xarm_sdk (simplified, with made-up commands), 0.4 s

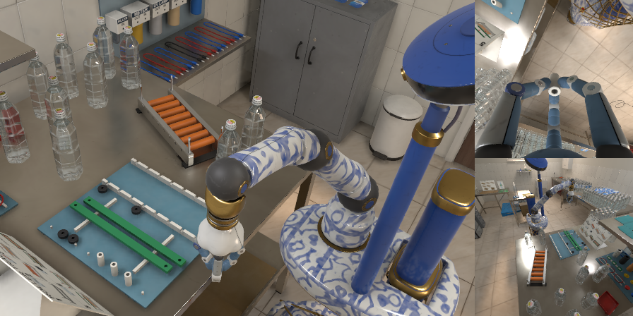R 178 519 370, 0 1 -100, -100 -2 0, 13, tips 0 -14 146, 14 8 146, -12 7 145. Base. Camera -134 1037 1200, 37 -65 -66, -82 -56 9
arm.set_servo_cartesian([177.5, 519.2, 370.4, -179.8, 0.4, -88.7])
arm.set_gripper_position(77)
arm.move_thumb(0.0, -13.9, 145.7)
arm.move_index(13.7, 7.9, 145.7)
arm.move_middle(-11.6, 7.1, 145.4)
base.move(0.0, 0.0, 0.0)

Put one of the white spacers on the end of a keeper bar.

arm.set_servo_cartesian([177.6, 518.6, 370.9, -179.8, 0.4, -88.7])
arm.set_gripper_position(0)
arm.move_thumb(0.0, -5.7, 141.6)
arm.move_index(1.8, -1.1, 138.8)
arm.move_middle(-3.2, 3.6, 141.6)
base.move(1.0, -35.3, 0.0)
